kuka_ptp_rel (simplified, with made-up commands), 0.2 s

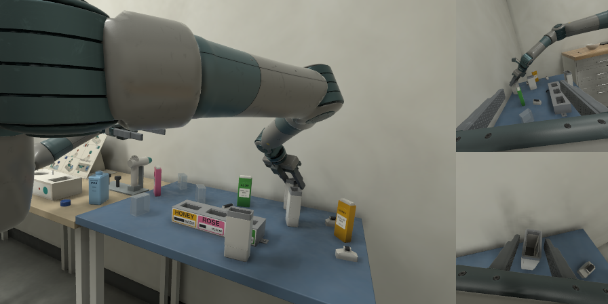R joints 96 31 -121 68 -128 51 88, 910 -381 884, 67 -33 -67, -44 -90 0, 57. L joints 49 28 -17 75 116 -84 113, 702 147 1040, 3 -100 -9, -99 -2 -10, 128. Torso joints 647. Base. Camera -88 -473 1130, 92 35 -14, 37 -93 7

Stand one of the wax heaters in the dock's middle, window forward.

R: PTP_REL {A1 -0.01, A2 -0.06, A3 0.02, A4 -0.09, A5 0.11, A6 0.01, A7 -0.11}
R: GRIP(28.5)
